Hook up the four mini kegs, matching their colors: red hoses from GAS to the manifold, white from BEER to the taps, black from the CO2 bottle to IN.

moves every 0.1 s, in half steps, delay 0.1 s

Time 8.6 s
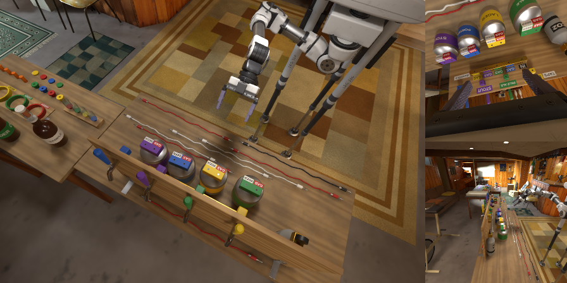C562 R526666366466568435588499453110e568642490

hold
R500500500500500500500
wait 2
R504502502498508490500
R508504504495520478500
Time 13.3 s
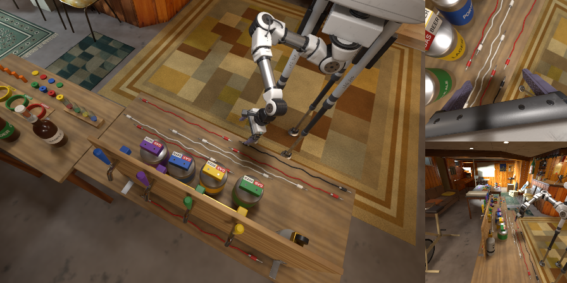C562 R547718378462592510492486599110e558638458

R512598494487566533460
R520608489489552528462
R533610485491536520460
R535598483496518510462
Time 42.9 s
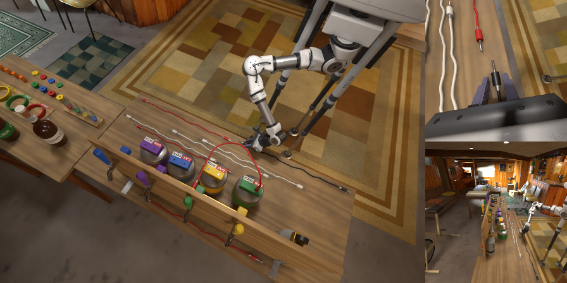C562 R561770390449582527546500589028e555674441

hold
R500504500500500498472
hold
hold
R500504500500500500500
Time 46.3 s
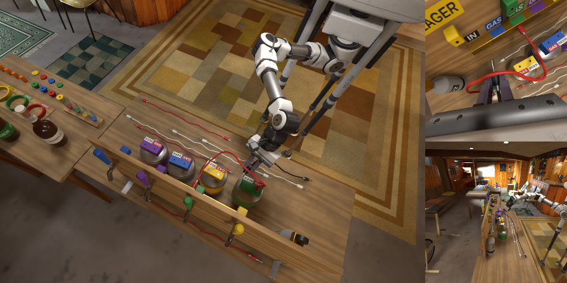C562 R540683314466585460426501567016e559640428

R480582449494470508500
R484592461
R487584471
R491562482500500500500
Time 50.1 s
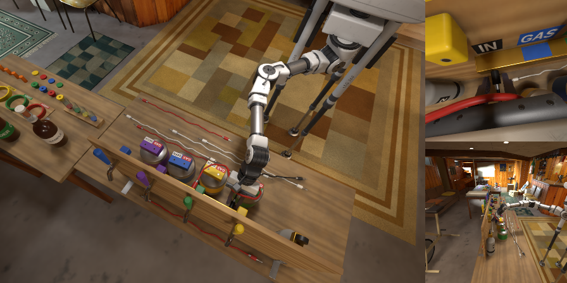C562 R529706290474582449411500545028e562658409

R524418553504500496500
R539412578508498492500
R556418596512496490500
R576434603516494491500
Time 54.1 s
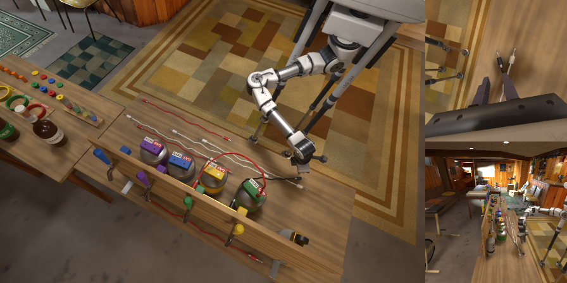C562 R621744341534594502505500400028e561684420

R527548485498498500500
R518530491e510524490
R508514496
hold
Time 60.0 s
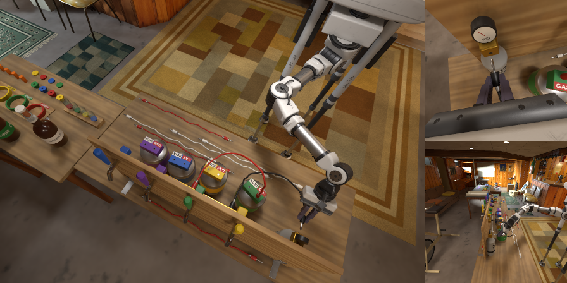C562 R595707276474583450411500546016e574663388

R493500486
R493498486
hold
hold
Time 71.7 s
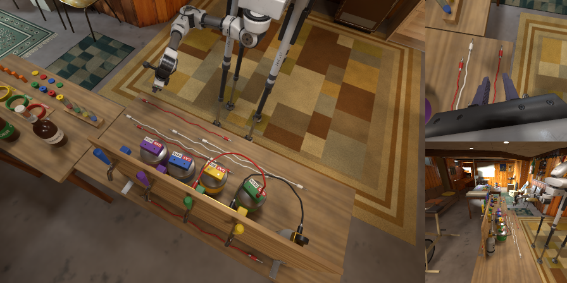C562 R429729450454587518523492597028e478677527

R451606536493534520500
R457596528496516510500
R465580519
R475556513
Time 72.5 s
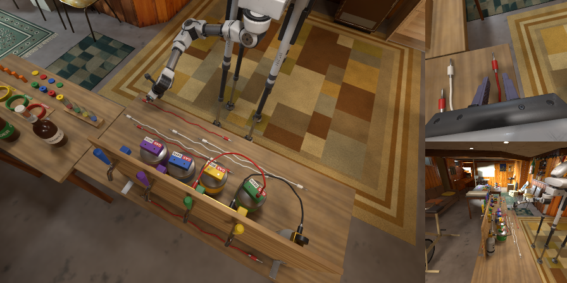C562 R417755458448582525543500590028e480689526

hold
hold
R488508504
R476520509502502500500
R461534514
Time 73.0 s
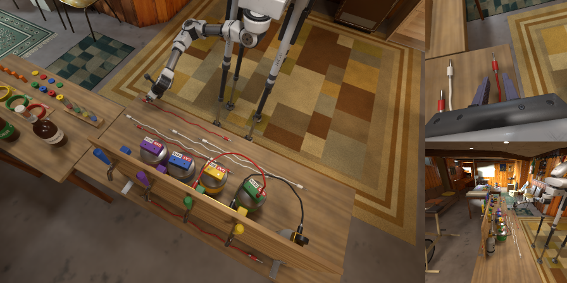C562 R415757459448582525543500590028e480689525

R457542516
R461544516
R473540513
R484536507
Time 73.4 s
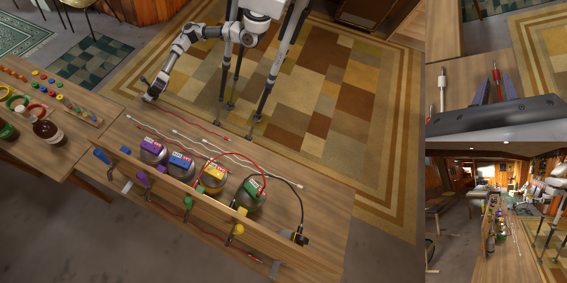C562 R407765462449582526544499590028e480692523

R490532504
R494524502
R496516502
hold
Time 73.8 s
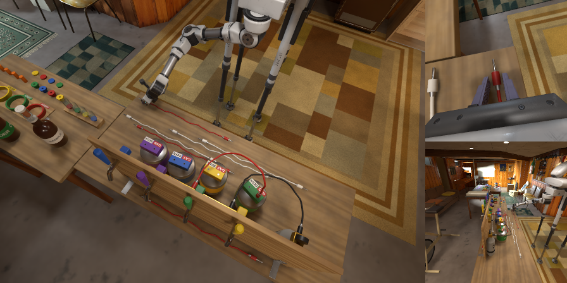C562 R405770463448582525544500590028e480694521

hold
R500506502500502500500
R500506502500502500472
hold
hold
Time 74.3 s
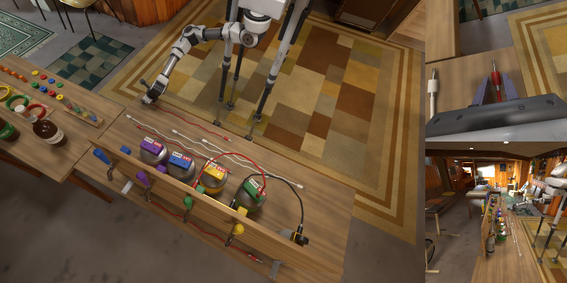C562 R406770463448582525544500590028e480695521

hold
hold
hold
hold
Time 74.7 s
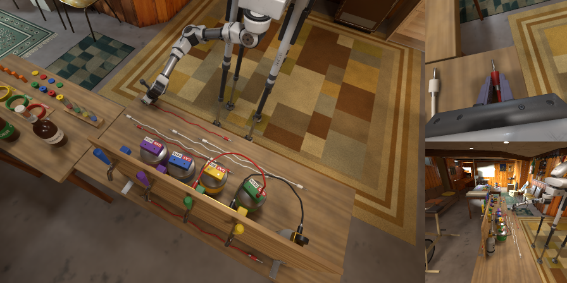C562 R405770462448582525544501590016e480695521

hold
R498480498
R496452490500500500500
R503412472500498502500
R520392459500496500500
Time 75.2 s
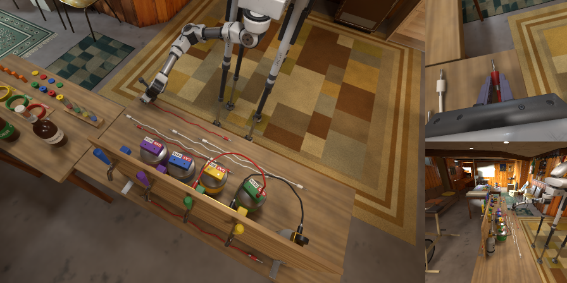C562 R405764461448582525544501590016e480693521

R536384441500492500500
R549392432500488498500
R557398426500488498500
R557400424500488498500
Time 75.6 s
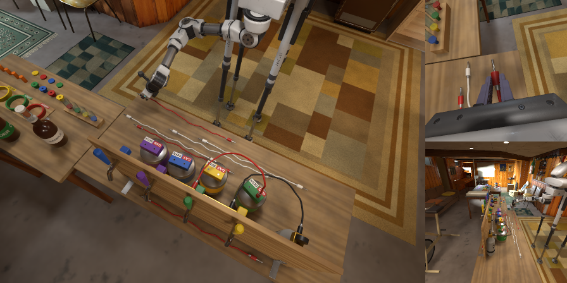C562 R413742449447582522538500592016e476684521

R557404422500488500500
R559408418498488500500
R560410414500488500500
R560414410500488498500e475430437
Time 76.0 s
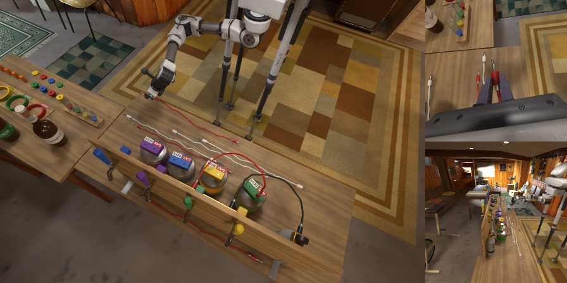C562 R426721431445582516529501596016e471674511

R558418406500486500500e475408427
R558420404500486500500e483390423
R560426400500486500500e491396414
R560424398500488500500e500406410
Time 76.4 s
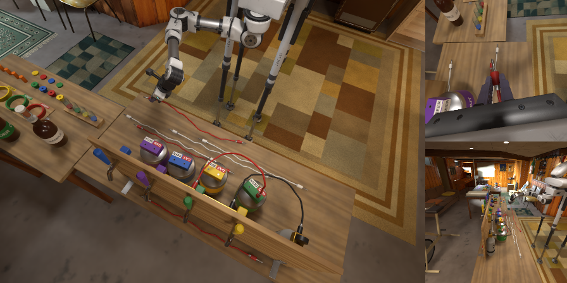C562 R437707415443582512521500598016e468660500

R560428398500488500500e508414410
R560430398500484498500e511436414
R558432394500474496500e513454418
R558442390502464492500
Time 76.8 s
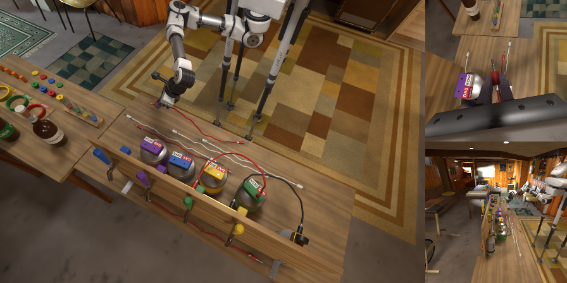C562 R451690392443582505508500600016e469640478

R552454390502448490500
R546468396502436488500
R536484409500428490500
R527494419498426492500
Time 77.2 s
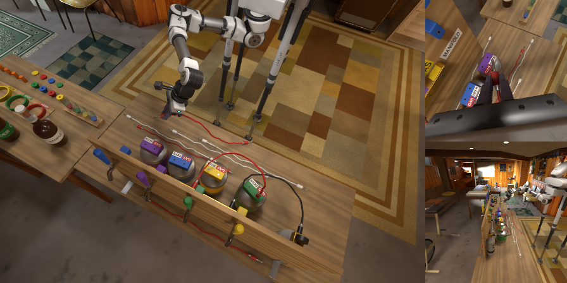C562 R461683371451586485468498595016e471639468

R521500427496426496500
R519502429494426502500
R519512427492426506500
R515528427490432510500
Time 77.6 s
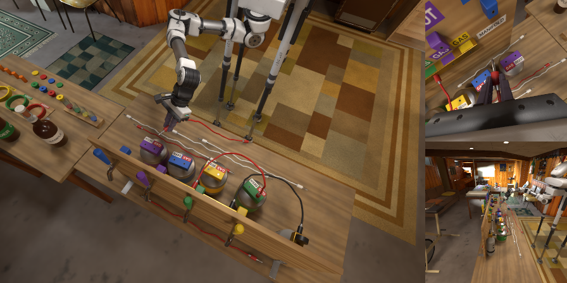C562 R465683356465585461426501567016e470645468

R505558434492450508500
R496584446494470506500
R490594460
R487586471498496502500
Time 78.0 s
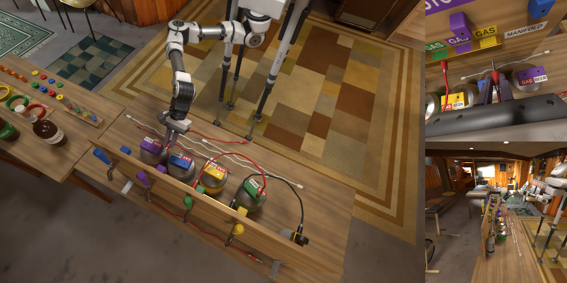C562 R465697344473582449412500547016e469655464

R489564482
R492540490
R496518496
hold
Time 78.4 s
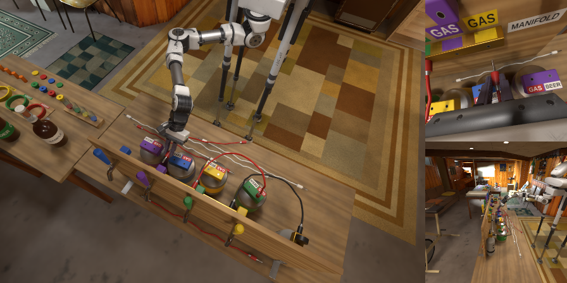C562 R463706342473581449411500546016e469660462

hold
hold
R500500500
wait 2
R493498480
R486498461500498500500
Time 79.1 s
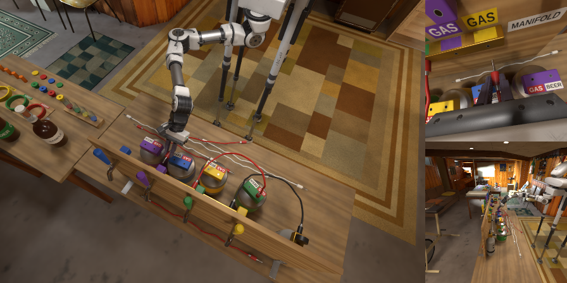C562 R463707341473581449412500547016e469660462

R484498457
R485500469
R487500475
R487500475
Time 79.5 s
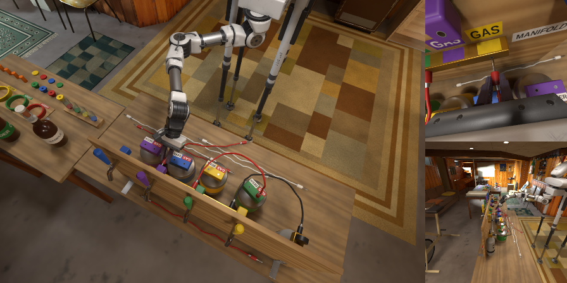C562 R460706334473581448411500546016e471661455

R485500473
R485500473
R485500471498500502500
R483502469496500504500
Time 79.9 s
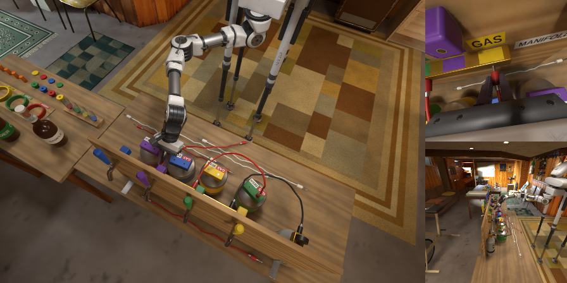C562 R458706329474582449411500546016e473661450

R481502469492500506500
R481502467
R487502477
hold
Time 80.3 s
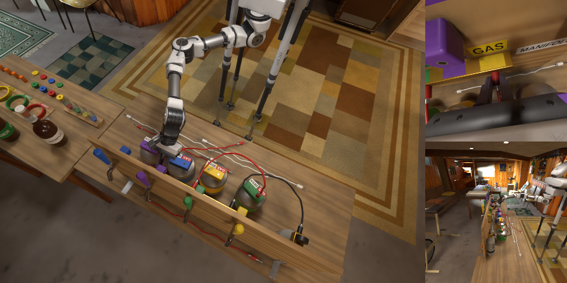C562 R456706326473581448411500546016e475662447

hold
hold
hold
R494502494496500502500
R500500504500500500500
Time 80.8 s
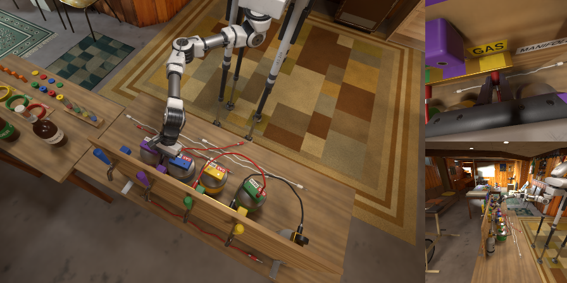C562 R456706326473581448411500546016e475662447

R502500508
R502500506502500498512
hold
hold
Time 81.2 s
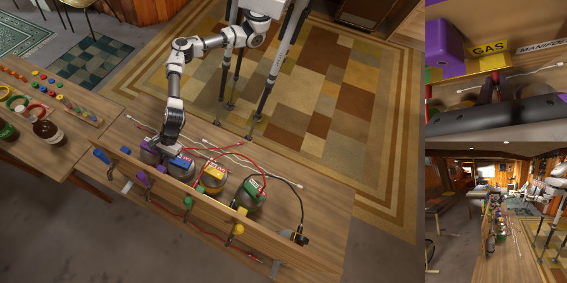C562 R456706326473581448411500546016e474661448

hold
R502500504500500500500
hold
R500498500
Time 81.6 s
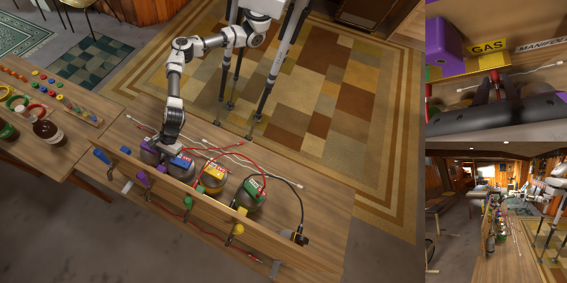C562 R457706327473581448411500546028e474661448

R502482504
R508464512
R515444527
R522432545502498500500
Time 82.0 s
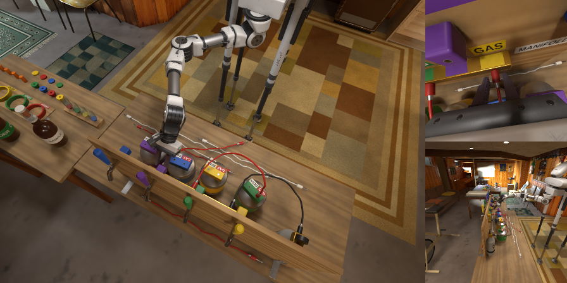C562 R458702329473581448411500546028e473658451

R533426567506496498500
R547432586512494496500
R564442593514494495500
R583452587514492495500
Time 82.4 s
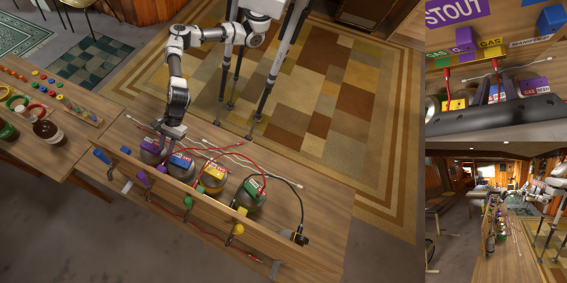C562 R465688343476584452410499543028e470649462

R601466574514492495500
R614476563514492495500
R622486553516492495500
R626490545514492495500
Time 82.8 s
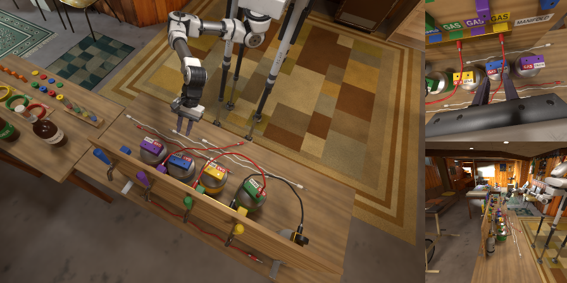C562 R486682358481589458408498538028e470642467

R628494543514492495500
R628494543514492493500
R626492543514492493500e513484465
R628492541512492492500
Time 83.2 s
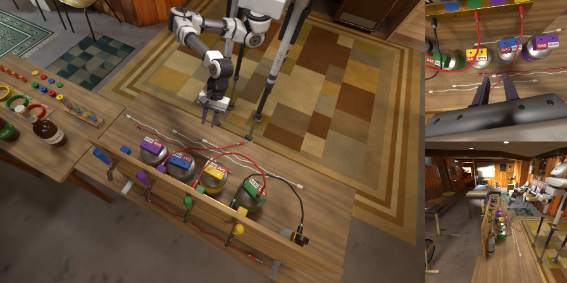C562 R510680367486593466406498533028e473637462

R626494541512492492500
R620494541512492494500
R603494534510492494500
R583496527508494494500
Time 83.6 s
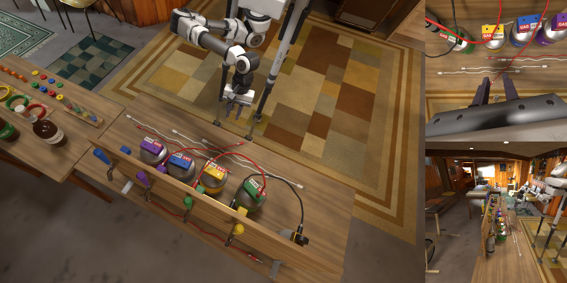C562 R535679375491596473404499528028e477633453

R557496518506496496500
R536498511504496498500
R516498507
R506500502
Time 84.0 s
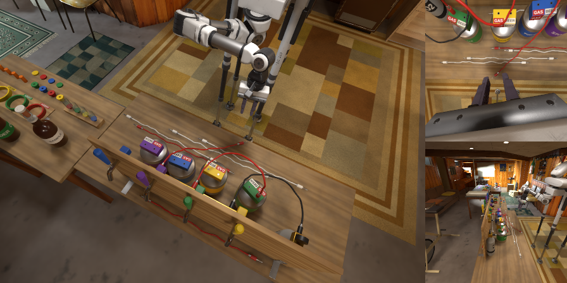C562 R545678378493597476403499525028e479632450

hold
hold
hold
R502512502502490500500
R504524504506476500500
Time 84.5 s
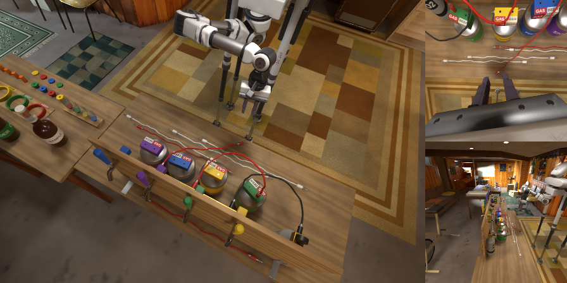C562 R546679379494597477403500523028e479632449

R506544506510454500500
R506560508512436500500
R508570512512426500500
R508570512510424498500
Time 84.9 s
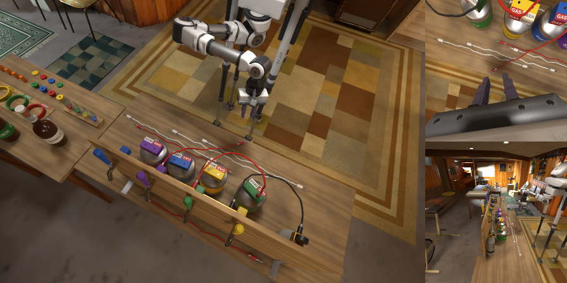C562 R547690380502599484401499484028e477642448

R508570512508424498500e488572496
R508572510508424496500
R510572512506424494500
R510570510504424492500
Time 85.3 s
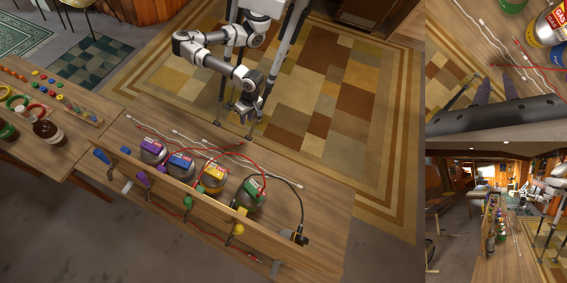C562 R548704383511599492423504436028e475655447

R508570512500424490500
R508568510498424488500
R508570512497424486500
R510570512497424486500
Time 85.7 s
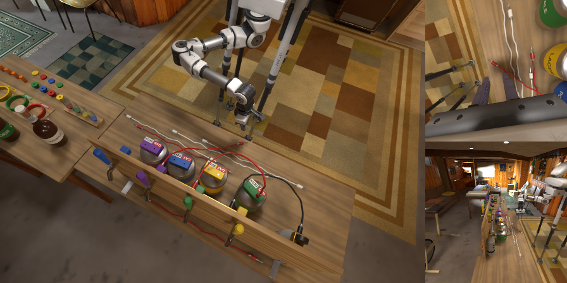C562 R550718385521598500466508406028e474668449

R508572512495424486500
R508574512493426484500e508566508
R506586512491430482500
R504596512493440484500
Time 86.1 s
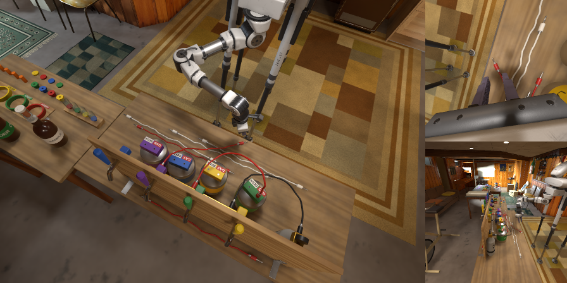C562 R551733387530595509516504401028e475681451

R500594510494462490500
R496580506496484496500
R496556504
R496534502
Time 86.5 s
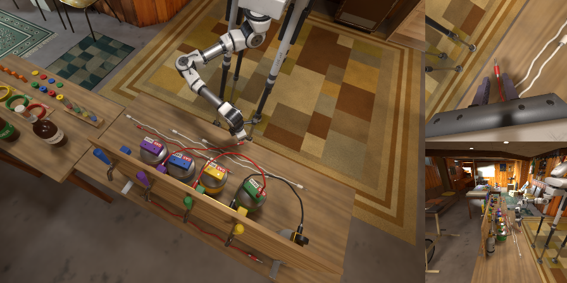C562 R551750389533594511533500406028e476689453

R498516500500500500500
hold
R500500500
hold
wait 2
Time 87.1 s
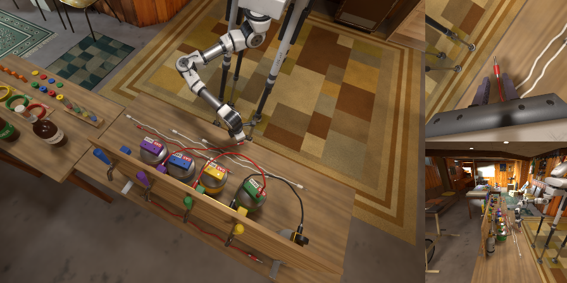C562 R551752389533594511533500406028e477690454

R502514502502500496500
R504532502504502490500
R508552504505502484500
R510560504505502482500e515552521
R510556506505502486500e515548517
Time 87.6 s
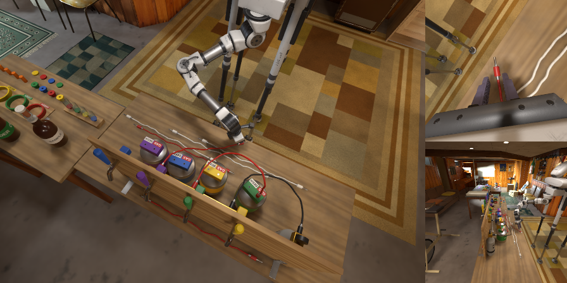C562 R551757389538591513532500405028e478695455

R510548504504502490500
R510538504
R508532502
R506524502
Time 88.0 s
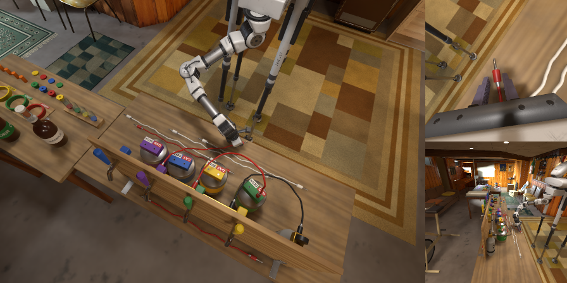C562 R554768390545588515531500405028e481703457

R504516502
R504508502
hold
R500504500500500500472
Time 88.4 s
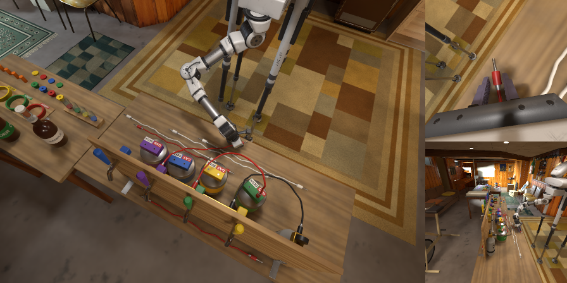C562 R554770390545588515531500405028e481704457

hold
hold
hold
hold
hold
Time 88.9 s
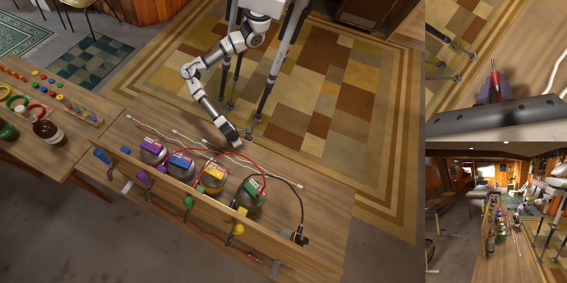C562 R554770390545588515531500405017e481704457

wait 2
R498480496
R494454490498500502500
R489414482492496506500
R483388473482492511500e479440487
R481372469469486521500e474426489
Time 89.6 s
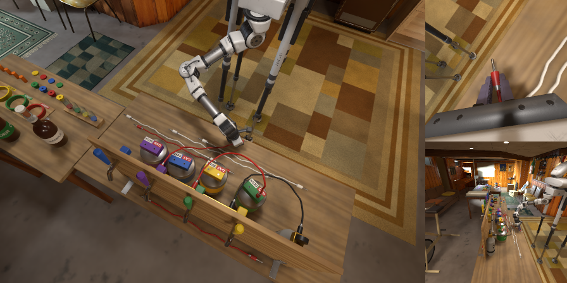C562 R553762389544589514532499405017e479699456

R479372467459482530500
R479370467455478536500
R477370465454476538500
R476370461456476538500
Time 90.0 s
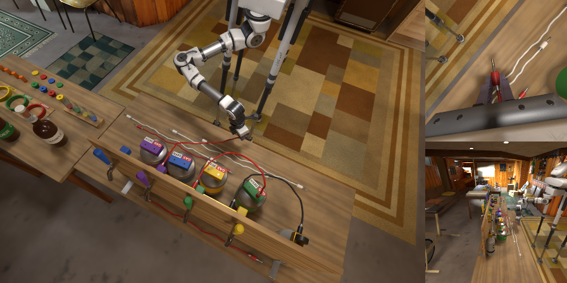C562 R549736383526596494545483412017e474682454

R474370457456476540500e499404482
R472368455458478542500e503404486
R470370453460478546500e509404484
R466370447462478549500
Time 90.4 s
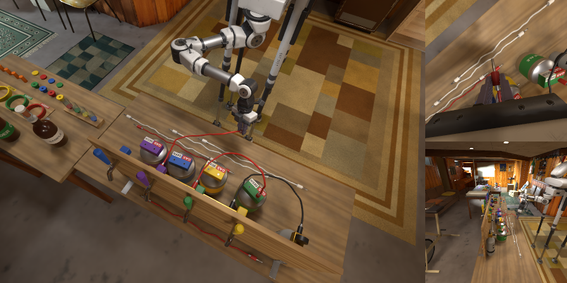C562 R544710375502594467564474428017e473662451

R464374439462478553500
R455390424462480556500
R448412410464482557500
R446472404470486551500
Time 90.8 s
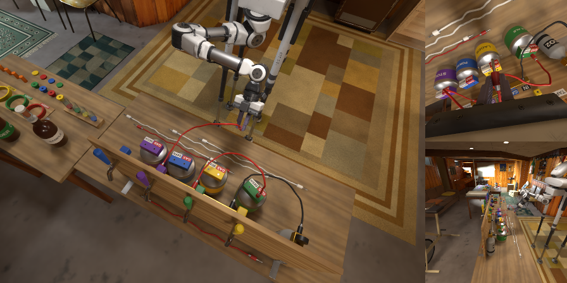C562 R536683360474575440584486447017e477639448

R450532410476490541500e513510469
R461586428487494523500e505546466
R470608447496496510500e501562470
R472600447
